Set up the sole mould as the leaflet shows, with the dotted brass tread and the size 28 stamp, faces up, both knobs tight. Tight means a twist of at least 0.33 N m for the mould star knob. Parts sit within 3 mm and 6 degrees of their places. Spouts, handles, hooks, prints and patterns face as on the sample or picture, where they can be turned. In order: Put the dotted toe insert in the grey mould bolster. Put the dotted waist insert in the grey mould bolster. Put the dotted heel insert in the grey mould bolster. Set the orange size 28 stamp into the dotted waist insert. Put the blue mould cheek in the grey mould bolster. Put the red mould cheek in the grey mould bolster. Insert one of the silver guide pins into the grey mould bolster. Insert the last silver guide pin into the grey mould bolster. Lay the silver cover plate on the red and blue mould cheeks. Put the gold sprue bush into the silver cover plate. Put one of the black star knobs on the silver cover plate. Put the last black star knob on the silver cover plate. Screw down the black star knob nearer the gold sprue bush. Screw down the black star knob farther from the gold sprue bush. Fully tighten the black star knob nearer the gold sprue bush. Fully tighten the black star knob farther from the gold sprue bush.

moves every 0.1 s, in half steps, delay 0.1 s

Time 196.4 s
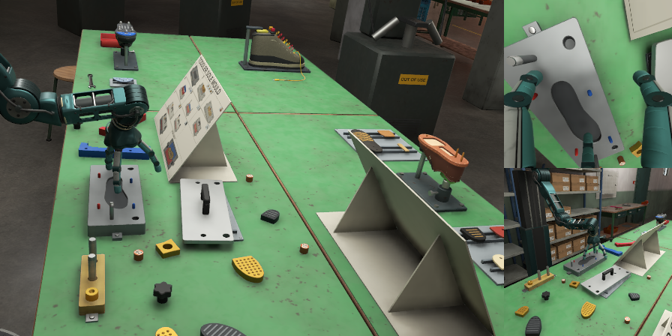C526 R431673567514599502578490439148t500416653i573542653m427542653e374615536

hold
R502494499t500506500i495497500m505497500
R506482495503502497500t500512500i490494500m510494500
R520476487506504489500i490494500m510494500
R536478477510508478500t500509500i491495500m509495500
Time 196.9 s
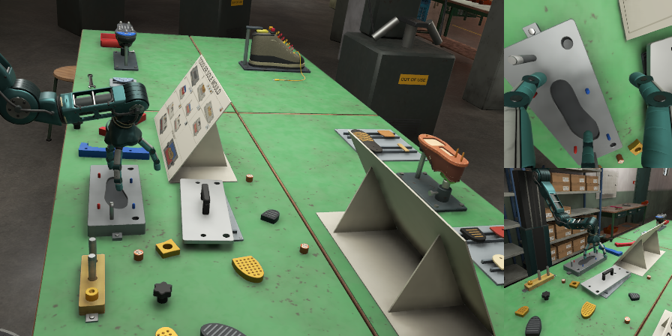C526 R432670566516599503578490438135t500424653i566538653m434538653e374615536

R548480474513510470500t500506500i491495500m509495500
R552482470514510467500t500505500i491495500m509495500
R552484470514508467500t500505500i491495500m509495500
R554484469511508466500t500507500i491495500m509495500
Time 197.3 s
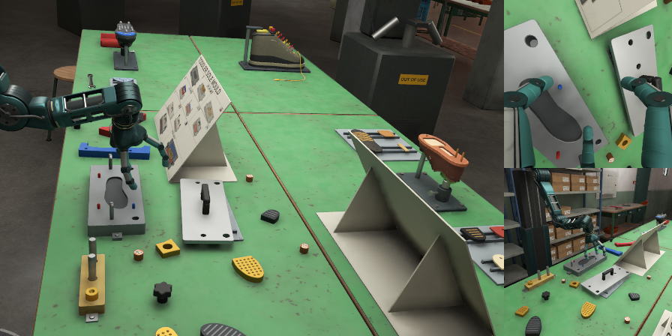C526 R443666561536593511570480431113t500432653i555532653m445532653e370618531

R552484468511510466500t500508500i490495500m510495500
R551482466509510467500t500508500i491495500m509495500
R545482464509510465500t500508500i496498500m504498500
R545480463508510464500t500508500i497498500m503498500
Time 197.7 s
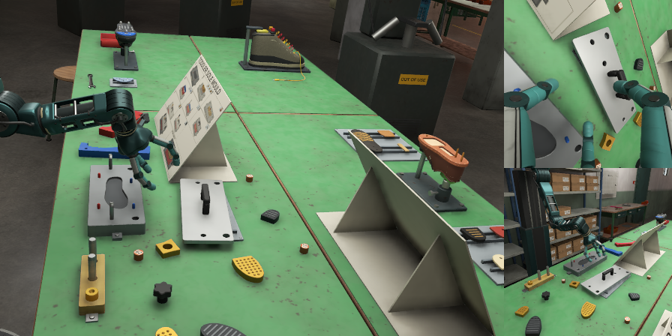C526 R455662554558580514559470425091t500441653i545526653m455526653e367620527

R539480461507510466500t500508500
R537476460505510467500t500504500i488493498m512493498
R527480462504510474500t500501500i499500500m501500500
R520484467503508483500t500506499i494496499m506496499
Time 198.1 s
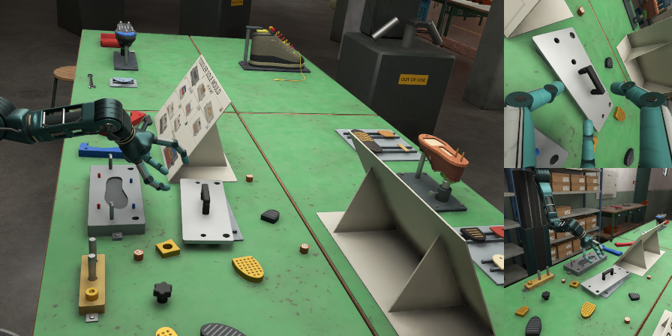C526 R464657546577563513545461419077t500449653i539523652m461523652e362623523

R511492480502504490500t500501500i505503501m495503501
R503498492i504502500m496502500
R500500500t500498500
hold
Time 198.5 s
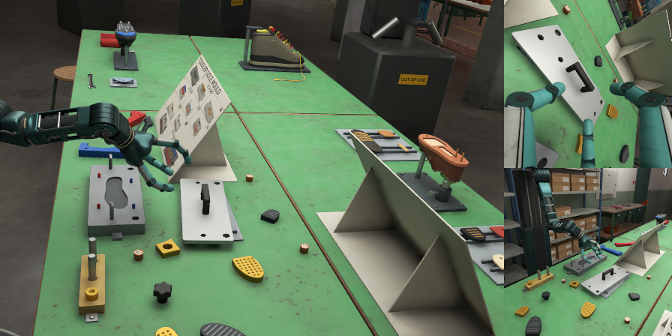C526 R466655542581558512540460418081t500451653i542524653m458524653e361623522

hold
B500500497
B500500491
B500500481
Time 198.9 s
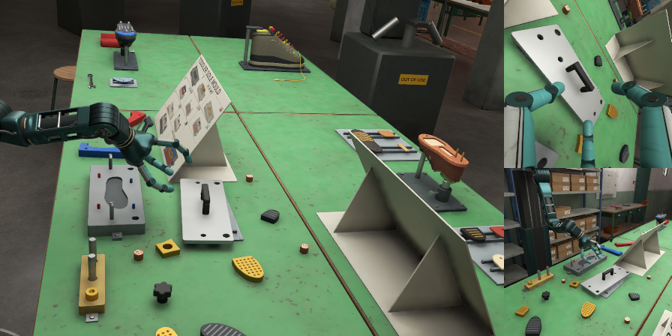C526 R466655541581558511540460418082t500451652i543525652m457525652e361623522

B500500471
R501500497 B500500462
R500500496500502500500 B500500454
B500500446
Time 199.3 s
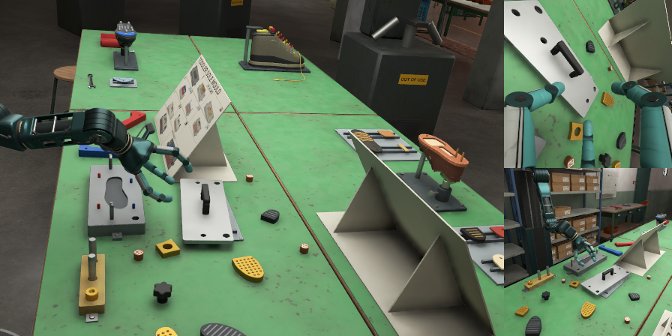C526 R468655523582558502530460414082t500451652i543525652m457525652e361623516

B500500439
B500500434
B500500428
R499500498 B500500424
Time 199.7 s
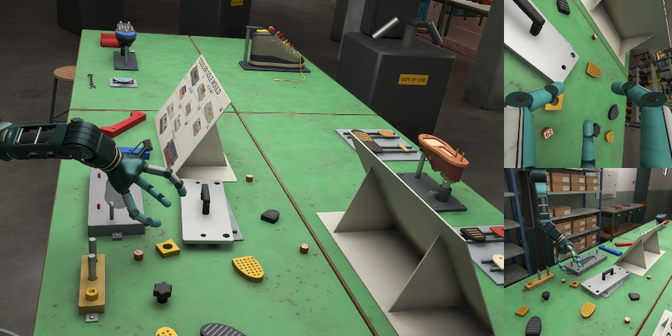C526 R466655497581558488515460410082t500451652i543525652m457525652e360624508

B500500420
B500500418
B500500417
B500500418
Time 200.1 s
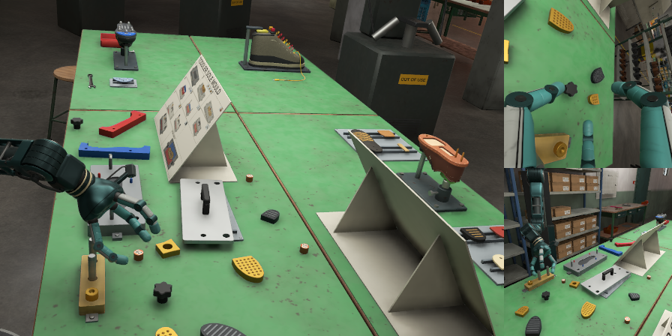C526 R456655459576558469493460409082t500451652i543525652m457525652e356624496

B500500419
B500500421
B500500424
B500500428
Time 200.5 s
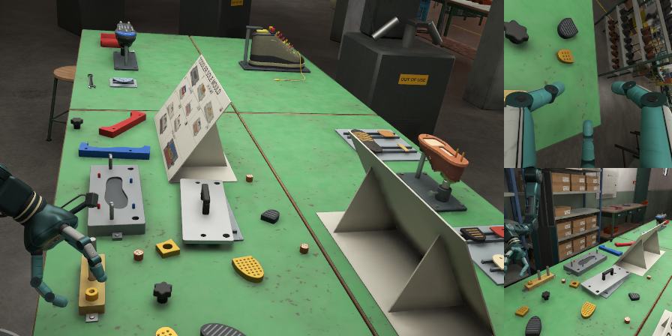C526 R438655425566558452472460413082t500451652i543525652m457525652e349623485

B500500434
B500500441
B500500448
R503500501 B500500456
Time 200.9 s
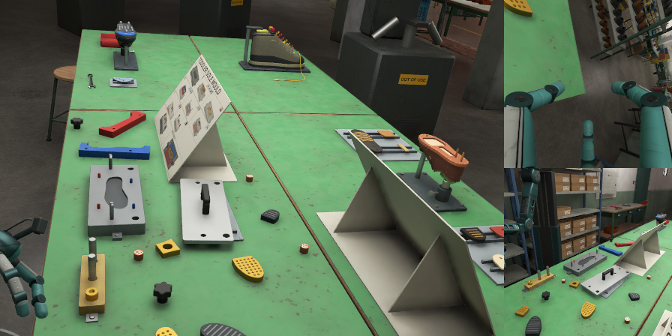C526 R418655402556558440456460420082t500451652i543525652m457525652e342623477

B500500464
B500500473
R501500502 B500500482
R502500504
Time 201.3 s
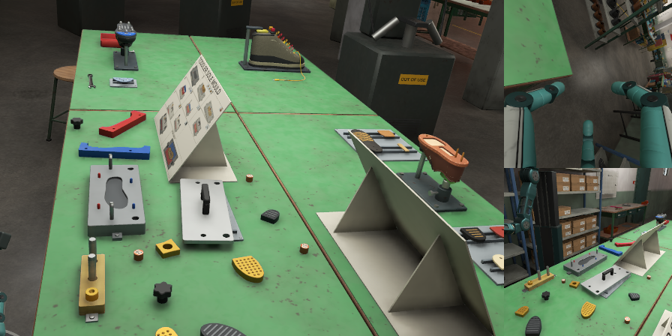C526 R406655392549558435448460425082t500451652i543525652m457525652e337623474

B502500502
B506500512
R502500499 B510500522
R504502498500498500500 B515500532
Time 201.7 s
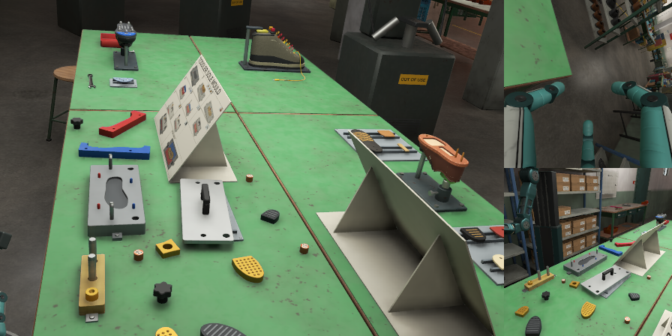C526 R408655393550557436449460424082t500451652i543525652m457525652e338624473

R505502498 B520501540
B524501548
R504502500 B528501555
B531502561
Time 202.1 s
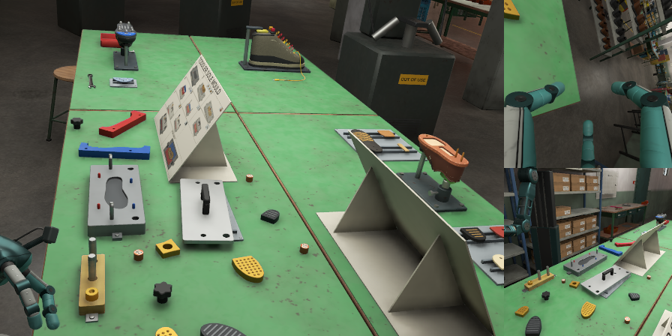C526 R434655401560557444461460417082t500451652i543525652m457525652e352623470

B534502568
R503500501 B536503573
B539503577
B540503579
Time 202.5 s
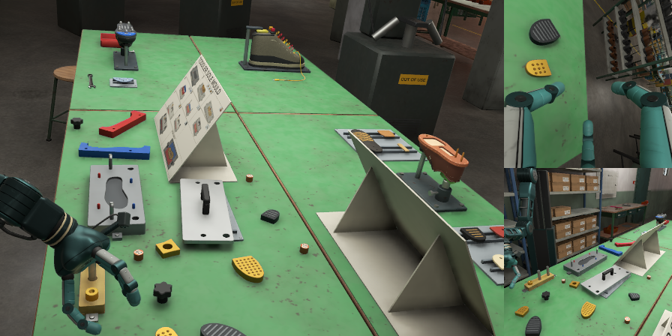C526 R463655418569557457478460411082t500451652i543525652m457525652e367623470

B541503579
R501500502 B541503582
B541503582
B541503580
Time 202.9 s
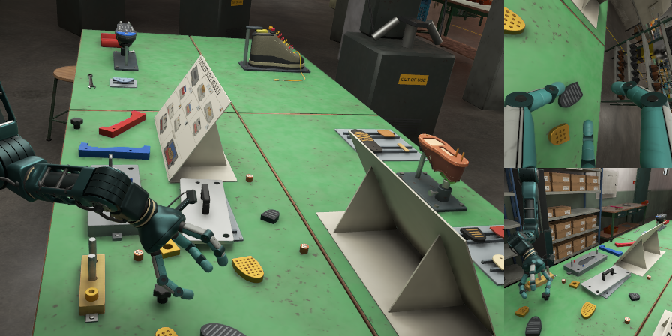C526 R496655447578558474499460408082t500451652i543525652m457525652e390623475

B540503577
B537503574
B534503569
B532502562
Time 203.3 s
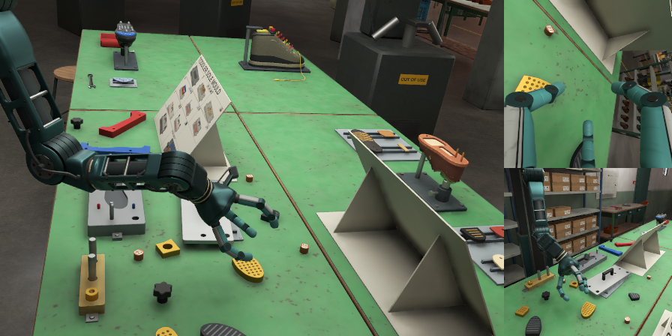C526 R520656481581558493521460411082t500451652i543525652m457525652e411623484

B529502555
R497498499 B525502549
B521502542
B517501532
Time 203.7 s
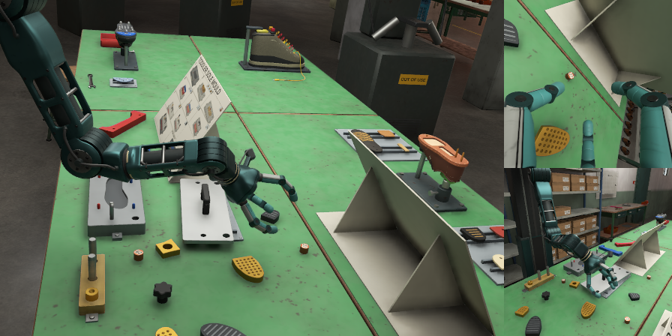C526 R532656508581558506535460415082t500451652i543525652m457525652e424623494

B512501523
R497498497 B507501514
R498498495
hold
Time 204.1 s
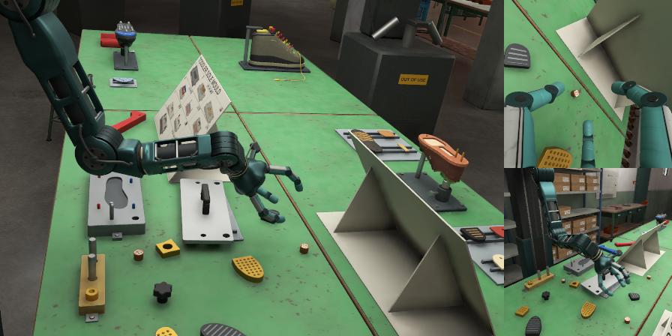C526 R535656518581558511540460418082t500451652i543525652m457525652e430624498

hold
hold
hold
hold
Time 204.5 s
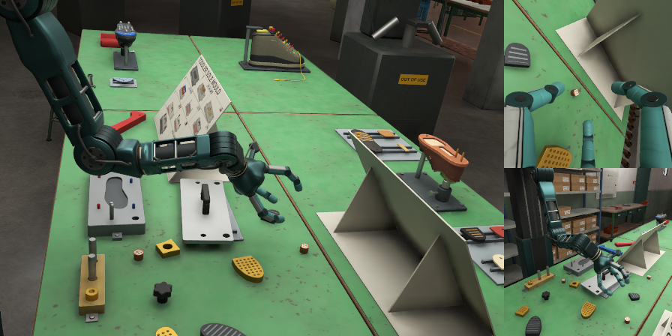C526 R535655517581557511540460417082t500451652i543525652m457525652e430623498

hold
hold
B500500500
R500498500
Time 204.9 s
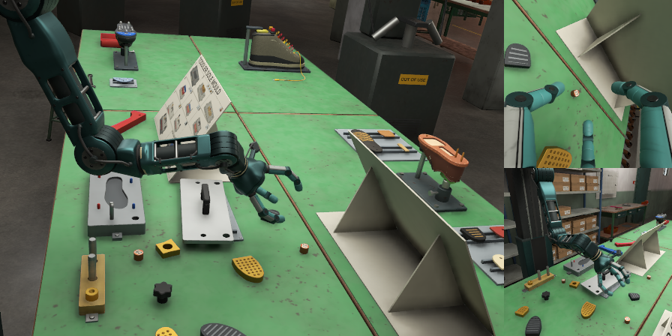C526 R535655518581558511540460418082t500451652i543525652m457525652e430623498

Re502510499
Re504522500
Re504528500
Re506530499
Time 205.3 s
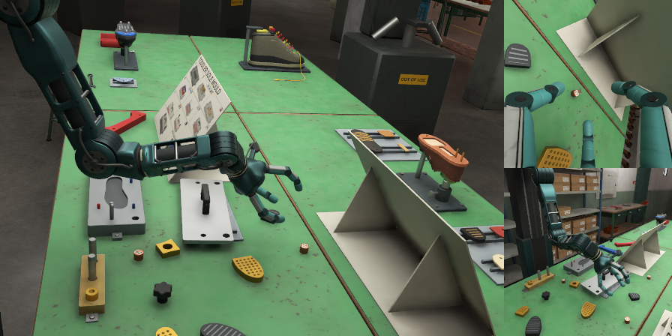C526 R535655518581558511540460418082t500451652i543525652m457525652e430626498

Re506528499
R500500500e506524499
R500500500e504516500
hold
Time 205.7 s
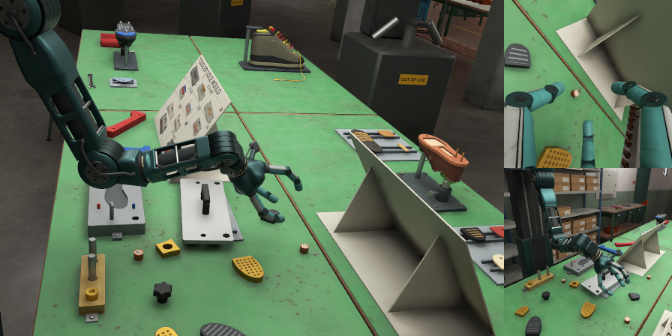C526 R535655518581558511540460418082t500451652i543525652m457525652e431631498

hold
hold
hold
R501502493502502504500
R501504487502504510500
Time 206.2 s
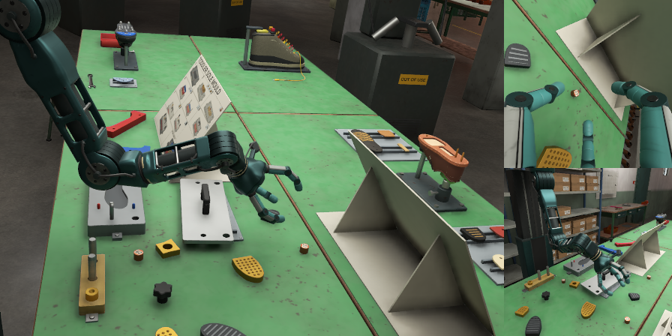C526 R535655518581558511540460418082t500451652i543525652m457525652e432632498

R495508485500506520500
R488514483500508529500
R483520481499508533500
R481522478500508535500
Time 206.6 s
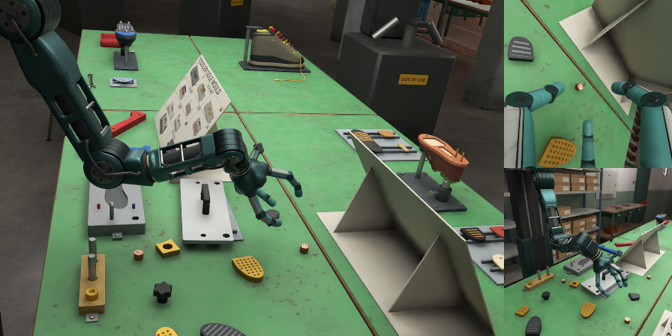C526 R534657515573568508541466416082t500451652i543525652m457525652e435630498

R481522471500510535500
R479524468498510536500
R478524466498510536500
R477524464500510535500
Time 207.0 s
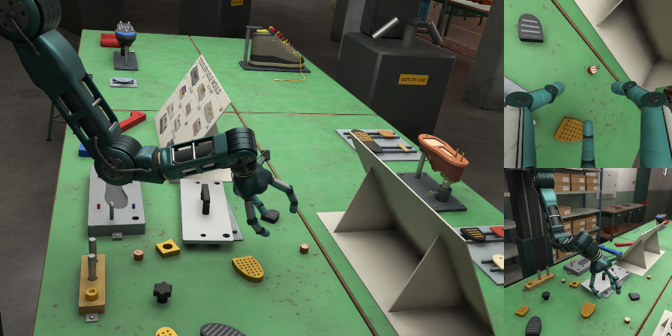C526 R528664508551586503543477413082t500451652i543525652m457525652e443626495

R477524464500510535500
R478526461500510535500
R478526461500512535500
R478528461500512535500
